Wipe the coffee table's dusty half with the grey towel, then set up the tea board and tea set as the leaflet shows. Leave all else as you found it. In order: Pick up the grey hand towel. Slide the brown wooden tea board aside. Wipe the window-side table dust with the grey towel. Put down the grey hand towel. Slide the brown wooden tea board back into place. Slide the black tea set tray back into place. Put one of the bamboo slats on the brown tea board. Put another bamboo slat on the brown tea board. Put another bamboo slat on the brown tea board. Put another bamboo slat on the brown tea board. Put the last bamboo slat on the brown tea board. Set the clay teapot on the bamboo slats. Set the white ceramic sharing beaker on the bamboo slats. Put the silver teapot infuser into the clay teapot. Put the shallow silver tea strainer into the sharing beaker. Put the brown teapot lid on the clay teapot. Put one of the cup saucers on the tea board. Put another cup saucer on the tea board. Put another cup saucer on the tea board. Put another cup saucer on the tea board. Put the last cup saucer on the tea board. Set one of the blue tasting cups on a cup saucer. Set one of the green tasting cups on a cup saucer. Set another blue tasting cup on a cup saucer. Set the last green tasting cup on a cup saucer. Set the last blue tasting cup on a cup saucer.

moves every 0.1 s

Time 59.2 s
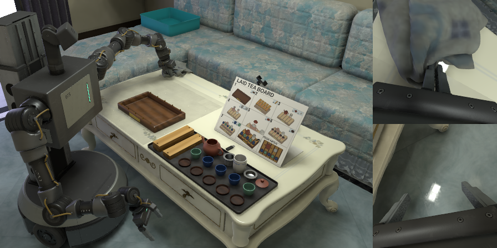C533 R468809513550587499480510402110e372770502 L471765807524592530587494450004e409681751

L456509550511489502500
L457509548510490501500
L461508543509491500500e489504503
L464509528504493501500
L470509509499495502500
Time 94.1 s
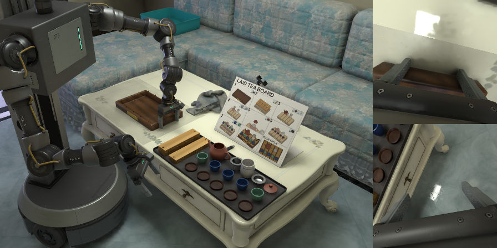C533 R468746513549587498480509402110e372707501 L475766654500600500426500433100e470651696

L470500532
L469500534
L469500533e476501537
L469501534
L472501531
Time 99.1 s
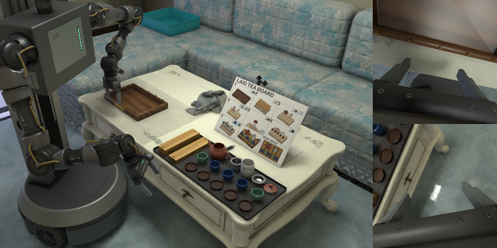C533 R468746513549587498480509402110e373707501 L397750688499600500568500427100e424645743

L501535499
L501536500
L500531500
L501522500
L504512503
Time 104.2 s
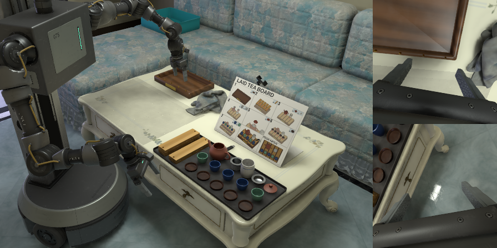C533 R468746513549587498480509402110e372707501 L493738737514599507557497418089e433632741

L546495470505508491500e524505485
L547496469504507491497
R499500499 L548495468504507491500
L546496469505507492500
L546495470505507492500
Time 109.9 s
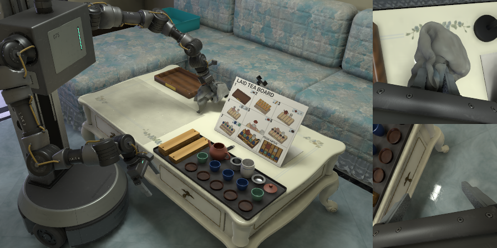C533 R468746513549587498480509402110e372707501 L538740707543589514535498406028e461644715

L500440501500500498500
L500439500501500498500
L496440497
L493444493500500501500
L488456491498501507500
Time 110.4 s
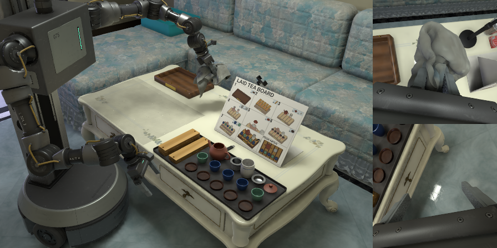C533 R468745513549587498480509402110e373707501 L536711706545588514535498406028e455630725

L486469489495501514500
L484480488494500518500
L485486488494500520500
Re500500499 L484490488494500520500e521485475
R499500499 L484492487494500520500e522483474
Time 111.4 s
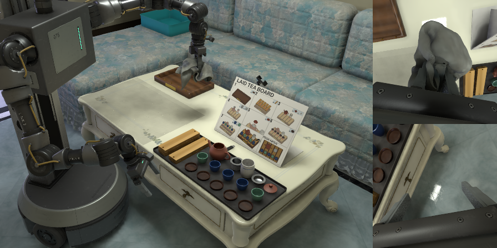C533 R468745513549587498480509402110e372707501 L512700687501600500534500406027e463615716

L452499463e491484509
L452500463
L452500463
R501500501 L453500464
L452500464499501502500
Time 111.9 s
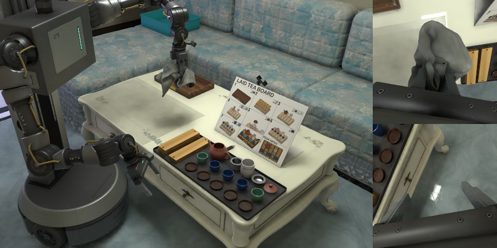C533 R468746513549587498480509402110e372707501 L488700669501600500534500406027e460611719

L453499463498501507500e510492485
L452499463497501512500e513486479
L452498462498501516500
L451498462498501516500
L451498462499500515500
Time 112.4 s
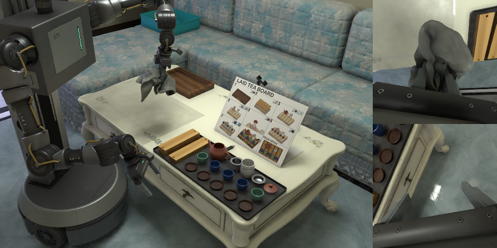C533 R468746513549587498480509402110e373707501 L464699650480598497533504406027e467608709

L454498465500500513500
R499500500 L463499471500501510500
L473499479500501506500
L485500488
R500499500 L494500495500500502500
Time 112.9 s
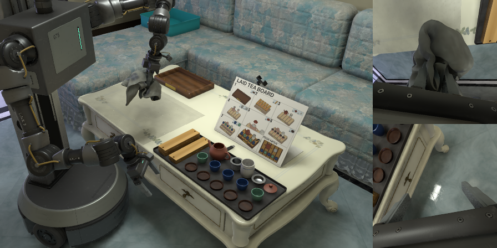C533 R468746513549587498480509402110e372707501 L450699640469595498531508405026e473609698

hold
hold
hold
hold
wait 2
L500499500501500501500
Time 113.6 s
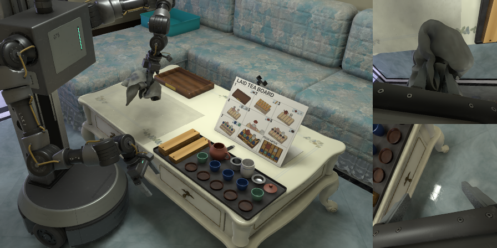C533 R468746513549587498480509402110e372707501 L451699639469595497532508405026e473609698

hold
hold
L499500501
hold
hold
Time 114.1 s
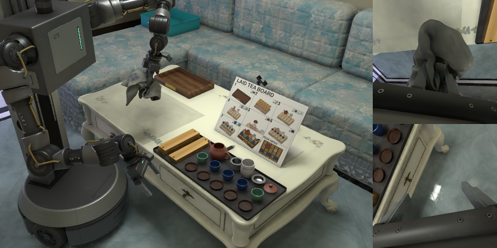C533 R468746513549587498480509402110e372707501 L450699640468595498532508405026e473609698

hold
hold
hold
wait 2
L499507496501501494500e505498490
L498516492502501487500e510501478
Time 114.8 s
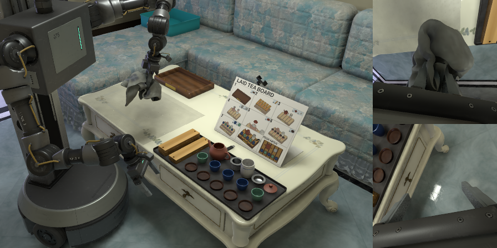C533 R468745513549587498480509402110e372706501 L450701639473596498531507405026e474609697

L496530485502502484500
L494540481501502485500
L493548479500503486500
L493551479500503487500
L494552478500503491500e507547455
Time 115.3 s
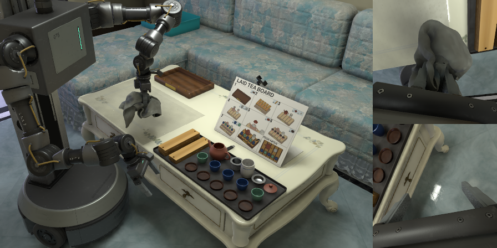C533 R468746513549587498480509402110e372707501 L447723629497600501529502404026e481624675

L495553478499503495500e501547468
L496554479499503498500e496548477
R500500501 L498554480499503499500e493546482
R500500500 L500554479499504500500e491543484
L502553478499504500500e489540484
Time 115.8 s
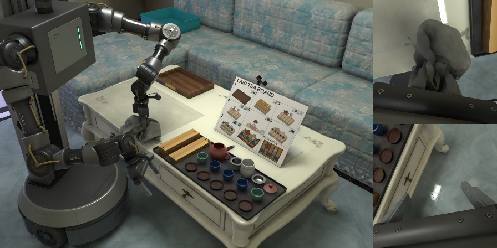C533 R468746513549587498480509402110e373707501 L446747620499600501526501403026e479647661

L506549474499505499490e489535480
L509542471499506499500e489529476
L505529477e491520481
L497518490e493514491
L483516510498498500500e494516510
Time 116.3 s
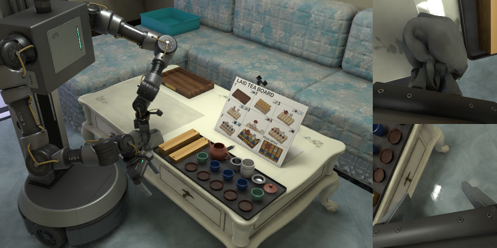C533 R468745513550587498480509402110e372706501 L448762609500600502520502402025e475658651

L469515529498494501500e494519526
L459515543498491501500e492522536
L457515549499490501500e489524539
R501500501 L456515550499488502500e484529546
L456515550500487502500e478533552
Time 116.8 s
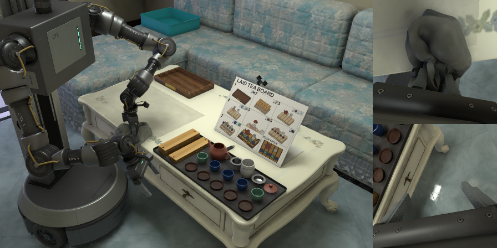C533 R468746512550587498480510402110e372706501 L429763628500600500535500406025e473665664

L457515550500487501500e476531552
L457514550500486501500
R501500501 L457514550500486501500e466527561
L457514549500485501500
L457514548500485501500
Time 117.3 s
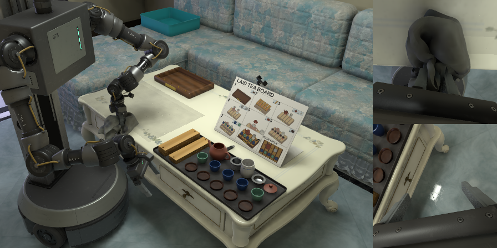C533 R468746513550587499480510402110e372707501 L410763650500600500553500415024e461675688

L457514546500485501500
L461514542500486501500e432500592
L467514537500488500500e423493589
L472514535500489500490e422489573
L474514537500488499500e427489556
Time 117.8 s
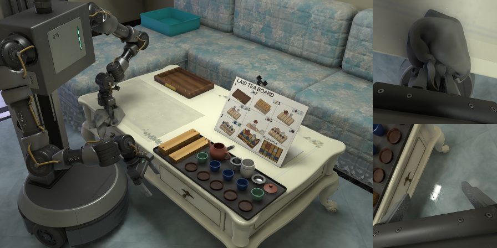C533 R468746513550587499480510402110e372706501 L391763668498600500568502427024e432674725

R500499500 L474514540500487499500e440490539
L471514546500487498500e453492526
R500499501 L466514550500486498500e463492518
L462514552501486498500e469493513
L461514550501486498500e475495510
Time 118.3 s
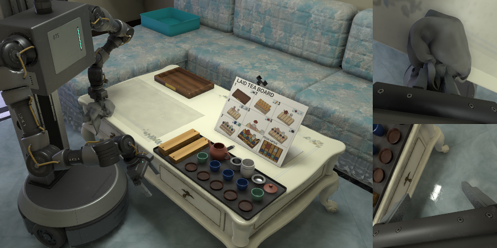C533 R468746512550587499480510402110e372707501 L374763688498600500582502443023e410667739

L461514549500486498500e478496507
R501499502 L461514548500487499500e480497506
L461514548500487499500e481499504
L462514547500487499500e481502502
L461514548500487499500e479504500
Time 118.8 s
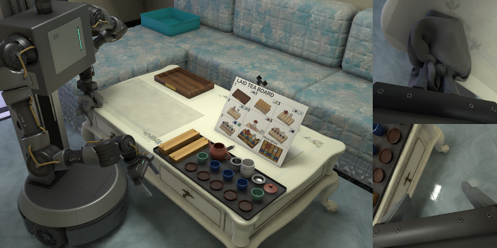C533 R468746512549587499480510402110e373707501 L354763711498600500592502461023e400663743

L462514547500488499500e478506499
L468514542500490499500
L475514537500491499500
L486515525
R499498501 L497515513
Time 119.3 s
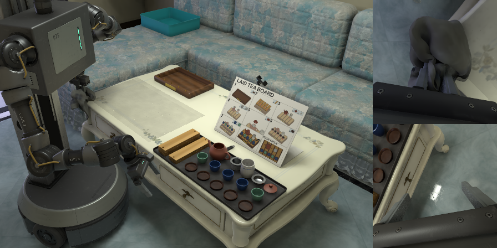C533 R468746512549587499480510402110e373707501 L340762727498600500596502472023e392662744

hold
L504515502
hold
hold
hold
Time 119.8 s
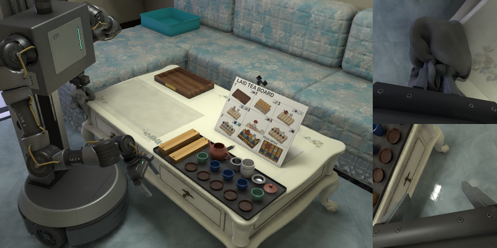C533 R468746512549587499480510402110e372707501 L340762727498600500596502472023e392662744

hold
L513515512
L523515520
L532515516500500498500
L536515500500502497500
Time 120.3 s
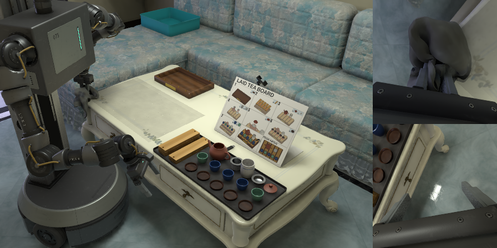C533 R468746512549587499480510402110e373707501 L346762732496600500596504471023e397658746

L542515479500505497500
L546515463499507497500
L549515453498509497500
R500500501 L549515451498510497500e518508493
L550514450497511497500e518511491
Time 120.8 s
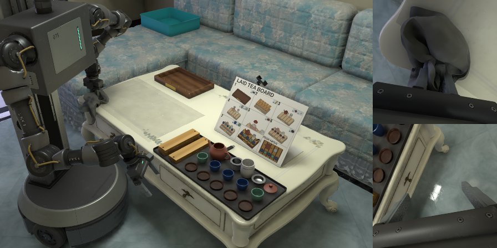C533 R468746512550587498480510402110e372707501 L365763714497600503590504457023e406655746

L550514450497512497500
L549514450497512497500
L549514450497513497500
L548514450497514498500
L549514450497514498500
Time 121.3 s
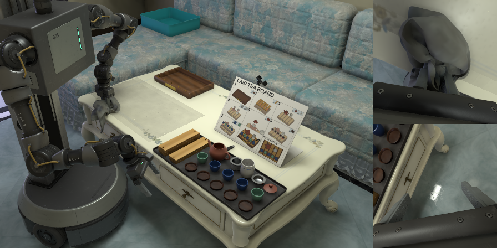C533 R468746512550587498480509402110e372707501 L386763691497600502580504439023e416657742

L549514450498514498500
L548515451498514498500e535527471
L548515451497515498500e542528463
L549514452498515498500e546530454
L550514451498515498500e548528446
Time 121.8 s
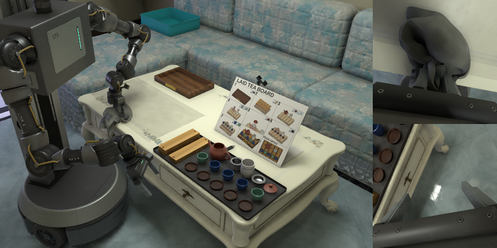C533 R468745512550587498480509402110e372706501 L406763669498600501564502423023e435667728

L550514450499514498500e546525443
L549514449499514498500e540519443
L547513449499514498500e534514447
L546513449498514498500e527508452
L545514450498514499500e522505457
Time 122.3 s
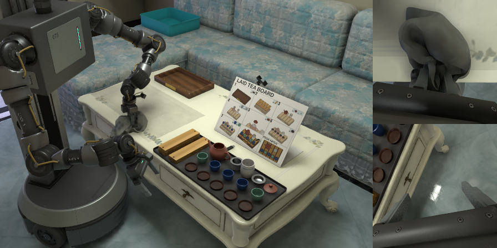C533 R468745513550587498480509402110e372707501 L428763646498600502545503411022e456674699

L544514450498514499500e518504460
L544513450498513499500e516502461
L543514451497513499500e513501462
L543514452497513499500e511500464
R502501501 L541513456497512499500e508500466
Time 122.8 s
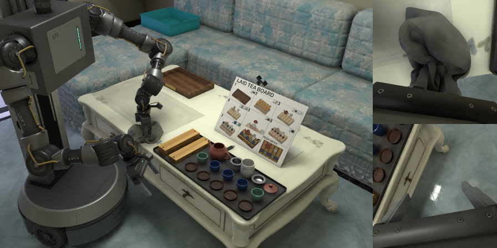C533 R468745513550587498480509402110e372707501 L449763623498600502526503404022e467671677

R502501500 L537514461498510499500e505501471
R502501501 L534514478498507499500e503499486
L531514497e501497503
L525514515498502499490e499497520
L515514527498500499500e496499529
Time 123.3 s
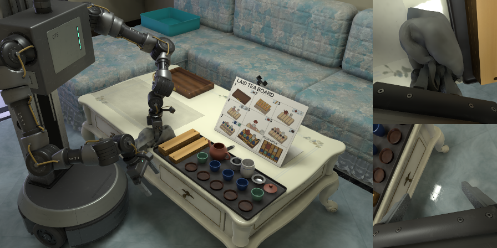C533 R468745513550587498480509402110e372706501 L463763617499600501520501402022e470668670

L496514537499497499500
L477515543500494500500
L463515548500493501500
L457515550500491501500
L455514551500489502500
